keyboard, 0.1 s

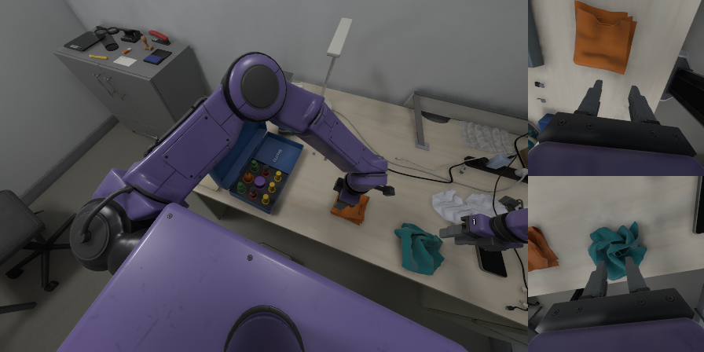R 581 567 90, -5 100 2, 89 6 -44, 34. L 269 583 219, 7 100 4, -43 7 -90, 48. Base. Head 25 62. Camera 697, 0 88 47, 100 0 0

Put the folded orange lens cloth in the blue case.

R> d5 f1 s2 L> d8 f6 s4
